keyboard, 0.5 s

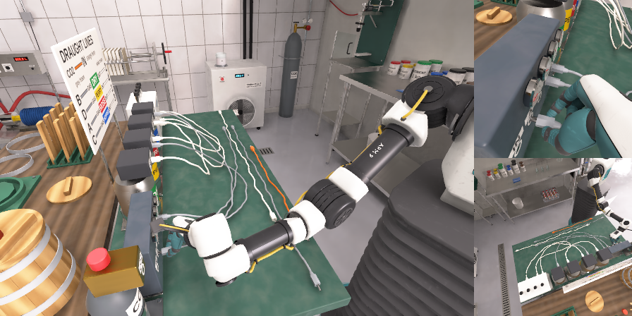R -185 558 397, -48 87 -10, -21 -1 98, 4, tips 14 32 124, 16 59 125, 7 45 62, -10 43 56, -22 42 51. Base. Camera 1444, 0 56 83, 100 1 0

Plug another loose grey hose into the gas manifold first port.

> a16 r2 s6 e4 x4 thumb 1 0 0
